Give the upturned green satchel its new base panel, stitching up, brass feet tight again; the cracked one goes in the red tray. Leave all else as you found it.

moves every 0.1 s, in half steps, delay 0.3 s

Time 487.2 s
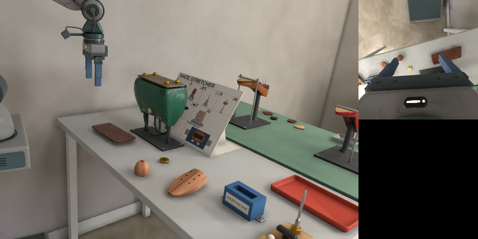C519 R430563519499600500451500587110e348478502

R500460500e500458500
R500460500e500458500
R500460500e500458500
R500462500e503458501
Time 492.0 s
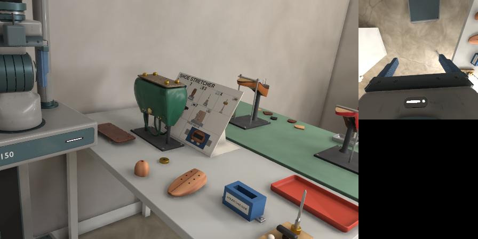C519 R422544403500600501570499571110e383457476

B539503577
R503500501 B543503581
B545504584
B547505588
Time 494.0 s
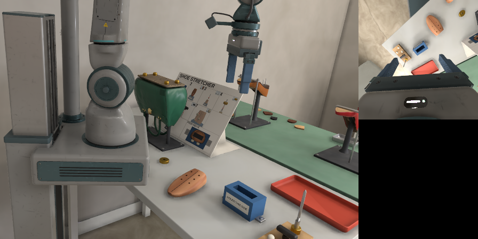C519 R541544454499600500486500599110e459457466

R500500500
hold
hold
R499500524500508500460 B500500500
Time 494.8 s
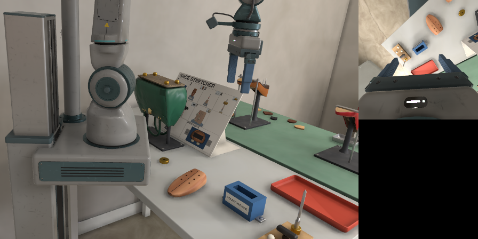C519 R542544455499600500488499599095e459457466

R471502625502548499500
R464502625502550499500
R459504623503552501500
R457506622503554501500
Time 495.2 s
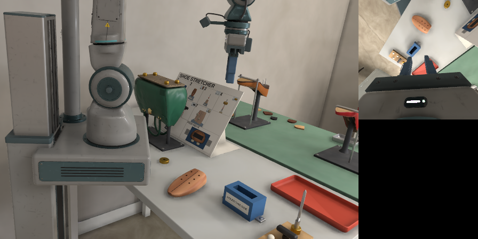C519 R538544476500600499512501599032e455457468

R452506621502556499500
R448506621502556499500
R444506618502556499500
R442508616503556501500
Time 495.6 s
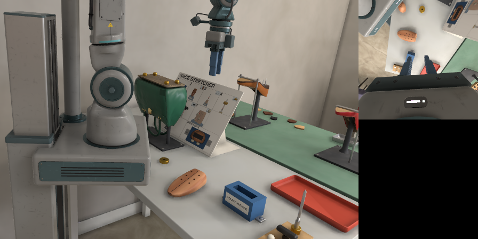C519 R530545502500600499548500588032e454457469

R439510615503554501500
R436514612503552501500
R433516611502552499500
R430520608502548499500
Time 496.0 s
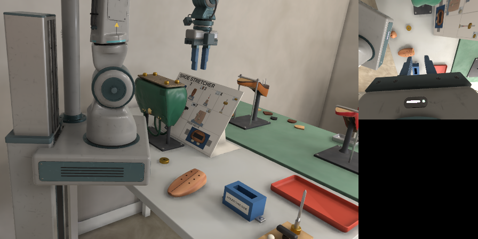C519 R518547527500600499579500561032e457457472

R430526602502544499500
R437538586503532501500
R448548567503520501500
R469550537
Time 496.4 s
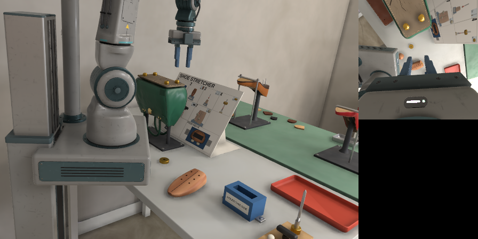C519 R506549547500600499595500532032e467458478

R486542514502504499500
R496524501
hold
hold
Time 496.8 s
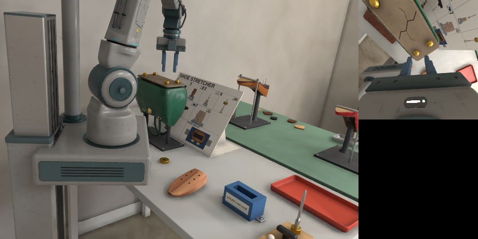C519 R493558564500600499599500512032e476461487

hold
hold
hold
R502500499
hold
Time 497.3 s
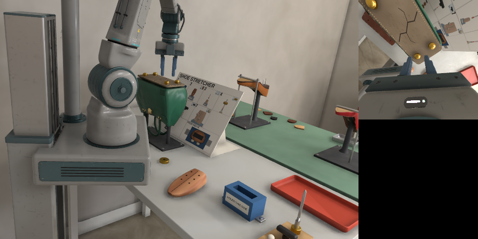C519 R492562565500600500599500511032e477461489

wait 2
R498514494
R495530491
R495538493
R499534498
R500522500
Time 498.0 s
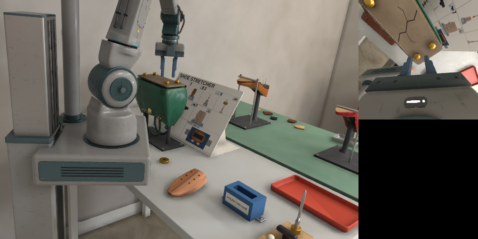C519 R492564564500600500599500511032e478461489

hold
hold
hold
R500500500500450500467
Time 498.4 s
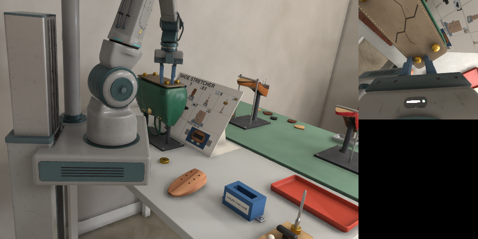C519 R492570564500600500599500511032e480462491

R499500498498400501500
R501500497498378501500e528506494
R501500497498378501500
R502500499500378500500
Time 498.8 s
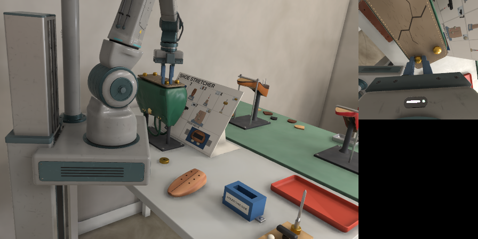C519 R491570564500600500594500535019e480462491

R502500499500378500500e536510493
R502500499498378501500
R502500499498378501500
R502502499499378498500e548518492
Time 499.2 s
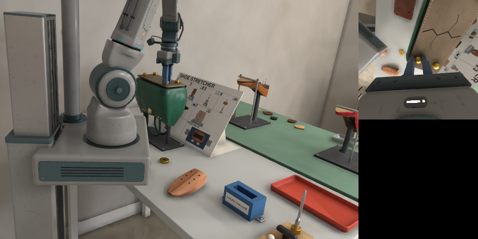C519 R491570564500600500532500595019e486464489

R500502500499378498500
R500502500498378501500
R500502500498378501500e565534492
R500502500498378501500
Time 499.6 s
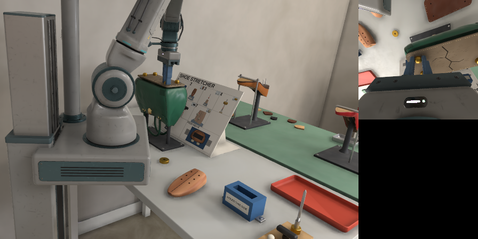C519 R491570564500600500446500584019e495466487

R500502500500378500500e571544496
R500502500500378500500
R500502500500378500500e566554500
R500502500499378498500
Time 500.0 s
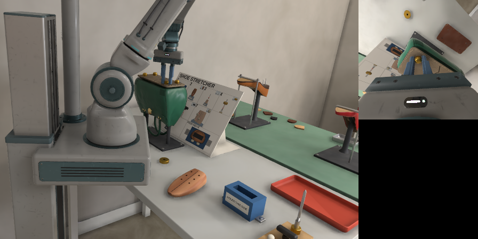C519 R491570564500600500400500510019e507473485

R500502500499378498500e562560506
R500502500500378500500
R500502500498378501500
R500502500498378501500e547564512
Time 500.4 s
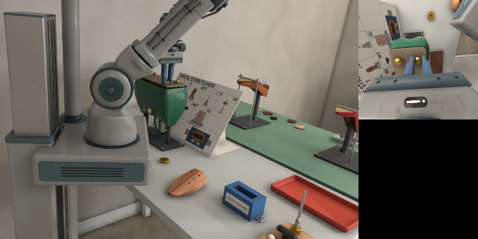C519 R492570564500600500430500429019e521483485

R500502500498378501500
R500502500500378500500e539564513
R498504501500394500515
R500504500500476500511
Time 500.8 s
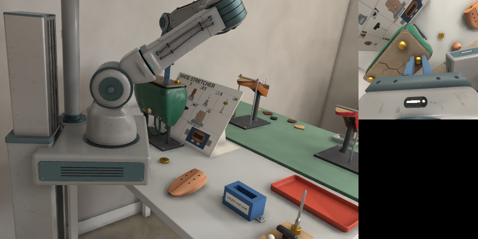C519 R492570564500600500512500401018e532496487

R497502499500566500500e483470494
R497498499500614500500
R499500498500622500500
R500500500500622500500e457440489
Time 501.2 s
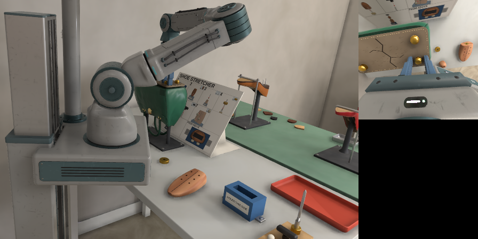C519 R492570564500600500552500414030e538505488

R500498500502622499500
R500498500503622501500e451444491
R500498500501622502500
R502500499500622500500e444446498
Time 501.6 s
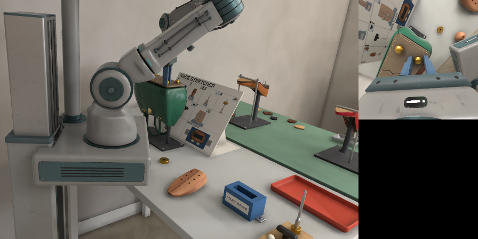C519 R491570564500600500466500406029e530492486

R500498500500622500500
R499498498502622499500
R500498500502622499500e435456503
R500500500500622500500
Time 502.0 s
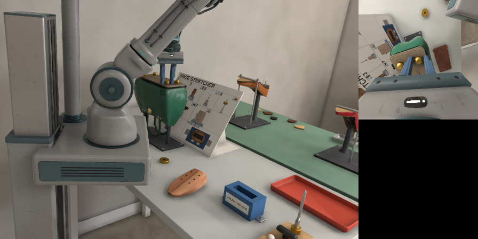C519 R492570564500600500405500468029e518480485

R500500500501622502500
R500498500503622501500e440472506
R499498498502622499500
R502500499500622500500
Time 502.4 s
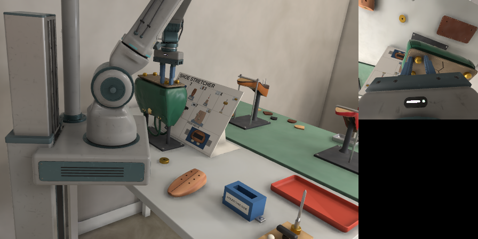C519 R492570564500600499416500554029e504471486

R500498500500622500500e459486509
R500498500502622499500
R500500500502620499500
R500500500502620499500
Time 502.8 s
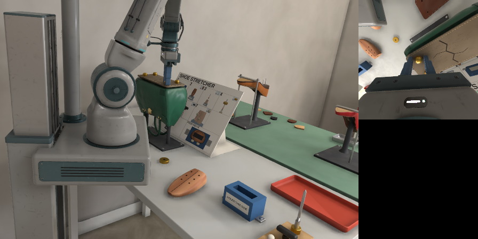C519 R492570564500600499490500600029e492465488

R500500500501622502500
R499498498501622502500
R500498500502614499500e484496504
R500500500501572497500
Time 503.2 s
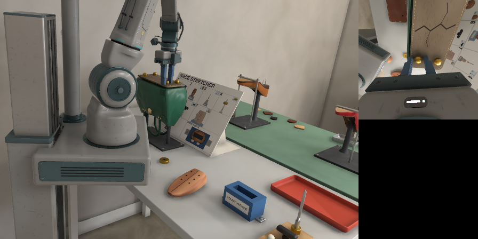C519 R492570564500600500571500570029e484463490

R502502499500528500500
hold
hold
R499498498500448500470
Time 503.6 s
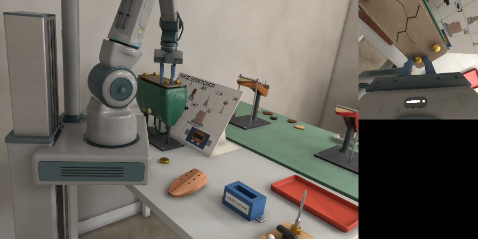C519 R491570564500600500599500513029e480462491

R499498498500400500500
R502500499499380498500
R500500500499378498500
R500500500497376499500e533510492
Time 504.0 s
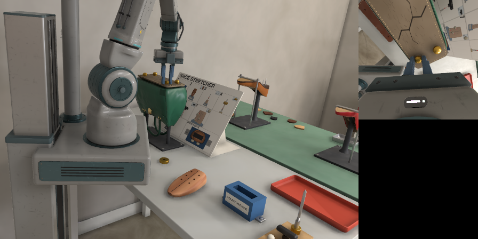C519 R491570564500600500594500535018e481462491

R500500500498376501500
R500500500498378501500
R500500500498378501500e544512492
R500502500498378501500
